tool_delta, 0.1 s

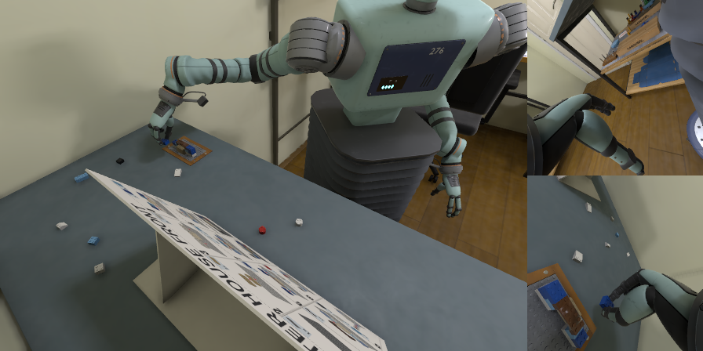R -312 426 625, -24 96 14, -54 -1 -84, 4, tips 13 28 104, 15 50 106, 6 37 53. L 601 715 595, 0 100 1, -12 -1 99, 81, tips 13 10 103, 18 -89 104, 3 -90 105. Base. Camera 1286, -3 68 73, 100 4 0

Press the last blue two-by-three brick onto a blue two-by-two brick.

R494473502504500511496t502512496i500487495m500500500 L500500500500500500500 B500500500
